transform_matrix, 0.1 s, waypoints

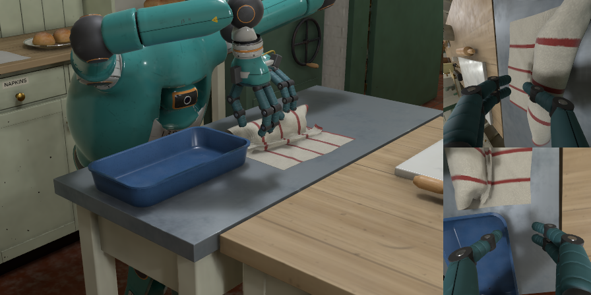R 573 -190 106, 1 10 -99, 100 -6 0, 49, tips 0 -34 145, 12 32 147, -12 32 147. L 510 -13 81, 69 -4 -72, -72 4 -70, 19, tips 0 18 145, 12 -18 146, -12 -17 146. Base. Camera 1376 -1103 521, -65 67 -36, 72 70 -2
right matrix: 0.057 0.998 0.009 0.573 0.993 -0.058 0.103 -0.190 0.103 0.004 -0.995 0.106; gripper: 0.049; thumb: 0.000 -0.034 0.145; index: 0.012 0.032 0.147; middle: -0.012 0.032 0.147
left matrix: -0.058 -0.717 0.695 0.510 -0.998 0.042 -0.040 -0.013 0.000 -0.696 -0.718 0.081; gripper: 0.019; thumb: 0.000 0.018 0.145; index: 0.012 -0.018 0.146; middle: -0.012 -0.017 0.146
base: 0.000 0.000 0.000

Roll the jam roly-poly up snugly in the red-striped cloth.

right matrix: 0.059 0.998 0.003 0.573 0.993 -0.059 0.103 -0.190 0.103 -0.003 -0.995 0.106; gripper: 0.078; thumb: 0.000 -0.048 0.145; index: 0.012 0.047 0.147; middle: -0.012 0.047 0.147
left matrix: -0.057 -0.717 0.695 0.561 -0.998 0.041 -0.039 -0.014 -0.001 -0.696 -0.718 0.070; gripper: 0.020; thumb: 0.000 0.019 0.146; middle: -0.012 -0.018 0.146
